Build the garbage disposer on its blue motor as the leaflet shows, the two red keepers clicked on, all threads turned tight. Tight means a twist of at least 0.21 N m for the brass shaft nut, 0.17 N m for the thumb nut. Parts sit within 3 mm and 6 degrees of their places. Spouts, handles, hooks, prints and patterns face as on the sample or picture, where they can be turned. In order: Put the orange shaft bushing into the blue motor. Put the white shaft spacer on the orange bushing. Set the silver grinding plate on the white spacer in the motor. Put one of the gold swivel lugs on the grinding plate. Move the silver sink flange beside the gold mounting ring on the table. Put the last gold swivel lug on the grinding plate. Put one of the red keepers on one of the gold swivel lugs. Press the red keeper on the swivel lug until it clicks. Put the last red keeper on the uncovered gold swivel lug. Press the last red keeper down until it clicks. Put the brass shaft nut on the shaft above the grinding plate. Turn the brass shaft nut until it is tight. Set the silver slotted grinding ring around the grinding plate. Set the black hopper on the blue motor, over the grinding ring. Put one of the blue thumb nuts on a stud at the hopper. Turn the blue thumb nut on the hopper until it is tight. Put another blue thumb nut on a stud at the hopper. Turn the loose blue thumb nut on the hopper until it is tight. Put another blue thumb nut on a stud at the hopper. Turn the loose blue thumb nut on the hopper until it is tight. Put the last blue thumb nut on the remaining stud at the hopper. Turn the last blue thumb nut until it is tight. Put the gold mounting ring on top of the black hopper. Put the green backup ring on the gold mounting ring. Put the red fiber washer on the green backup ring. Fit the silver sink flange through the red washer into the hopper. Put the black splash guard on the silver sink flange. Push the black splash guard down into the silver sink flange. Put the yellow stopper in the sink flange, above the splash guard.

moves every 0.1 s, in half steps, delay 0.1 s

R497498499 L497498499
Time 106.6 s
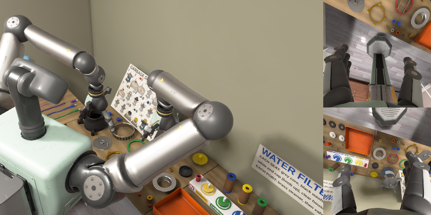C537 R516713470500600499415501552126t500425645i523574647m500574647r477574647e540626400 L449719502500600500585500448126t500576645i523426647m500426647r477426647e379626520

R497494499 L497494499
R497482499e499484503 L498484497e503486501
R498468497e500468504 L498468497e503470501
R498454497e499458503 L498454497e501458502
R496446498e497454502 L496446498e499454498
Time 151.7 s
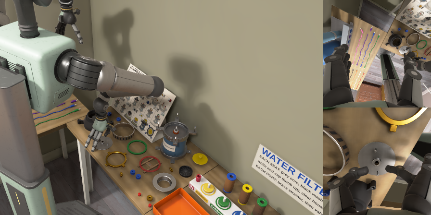C537 R443798560500600500448500415036t500472629i523602629m500526631r477602629e505693536 L393689639500600500586500448126t500576645i523426647m500426647r477426647e322601619

R499522498
R499518498
R499510498
hold
hold
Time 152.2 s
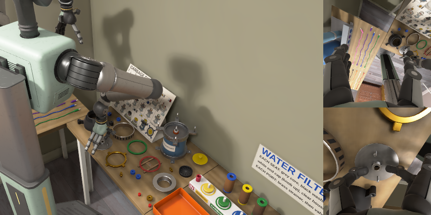C537 R442803560500600500448500415036t500472629i523602629m500526631r477602629e504696535 L392689639500600500586500448126t500576645i523426647m500426647r477426647e322601619

hold
Rt500505500m500496500
Rt500509500m500492500
Rt500512500m500489500
Rt500511499m500488499
Rm500494499
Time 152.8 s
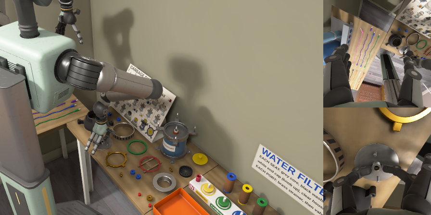C537 R442803560500600500448500415020t500480630i523602629m500518631r477602629e504696535 L393689639500600500586500448126t500576645i523426647m500426647r477426647e322601619

R501500497t500497498m500495497
Rt500501496i500496504m500488493r500496504
Rt500506494i500494505m500481488r500494505
Rt500510493i500494505m500481488r500494505
Rt500513493i500494505m500480488r500494505
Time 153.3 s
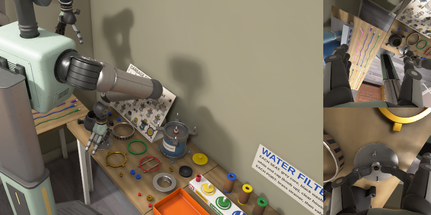C537 R443803560500600500448500415019t500479629i523598633m500515630r477598633e504696535 L393689639500600500586500448126t500576645i523426647m500426647r477426647e322601619

Ri500494505r500494505
Ri500493505r500493505
Rr500494504
R499490498
R499472498i500496503r500495503
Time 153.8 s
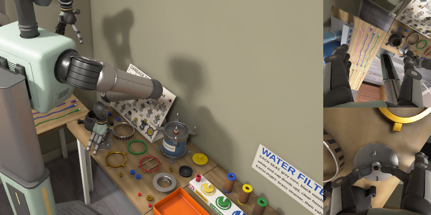C537 R443803560500600500448500415018t500479629i523590639m500515631r477590639e504696535 L393689639500600500586500448126t500576645i523426647m500426647r477426647e322601619

R506446498i500495503r500495503
R518420495
R541410493i500499500r500496502e542438487
R563414490i500499500e552430469
R581422488i500498501r500497501e557430449
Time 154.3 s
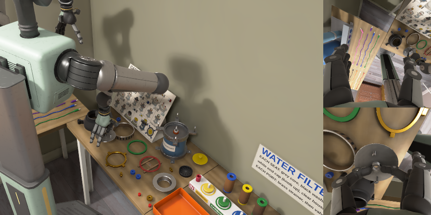C537 R449786559500600501448500415018t500479629i523585642m500515631r477584643e510687534 L392689639500600500586500448126t500576645i523426647m500426647r477426647e322601619

R588428489i500496502r500497501e555436434
R590432487e547438429
R590434487i500497501r500496501e543438422
R588432489500502500500e532442424
R584426491500504500500t500514492i500497501r500498501e527434428
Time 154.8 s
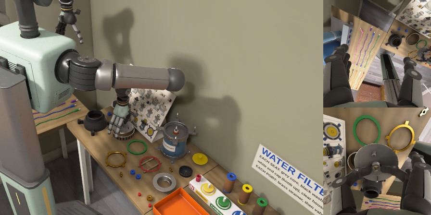C537 R473767556500600500447500415018t500479629i523581644m500515631r477578644e524669516 L393689639500600500586500448126t500576645i523426647m500426647r477426647e322601619

R583426492500510500500e518432436
R587432491499516498500e514442434
R596446490499520498500e508464431
R603464493500520500500e504480436
R607480493500520500500e502488448
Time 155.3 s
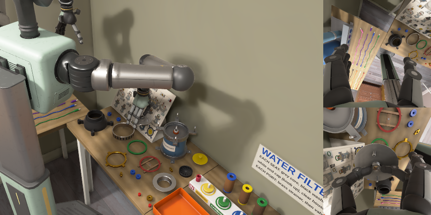C537 R497751555499600500437500422018t500479630i523579645m500515631r477578645e529654496 L393689639500600500586500448126t500576645i523426647m500426647r477426647e322601619

R611492491499520498500e499496462
R610500493501520497500e499500472
R610508493502520499500e500502481
R603514493502514499500e500504493
R588518493e504504507
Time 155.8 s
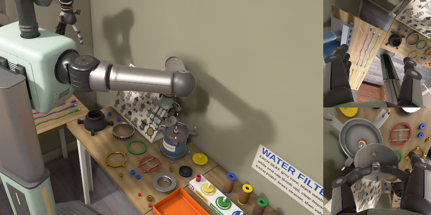C537 R530752553499600500423499436018t500479630i523579645m500515631r477578645e529653484 L393689639500600500586500448126t500576645i523426647m500426647r477426647e322601619

R565520494
R532520498
R511514498
hold
R497496499
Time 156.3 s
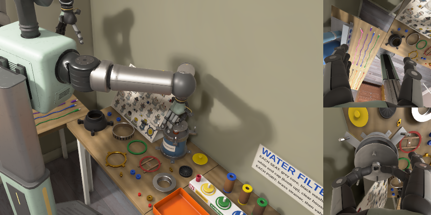C537 R540757552499600500423500436018t500479630i523579645m500515631r477578645e529654485 L393689639500600500586500448126t500576645i523426647m500426647r477426647e322601619

hold
hold
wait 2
R496496500
R493496500
hold
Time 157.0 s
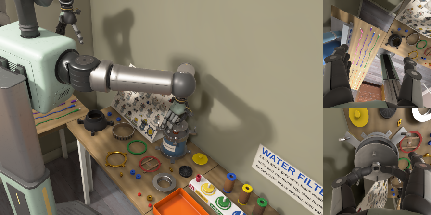C537 R540757552500600500423500436018t500479630i523579645m500515631r477578645e529655485 L393689639500600500586500448126t500576645i523426647m500426647r477426647e322601619

hold
R497494499
hold
R497496499
R497504499502498496500
R496514498504498495500t500514491m500481489
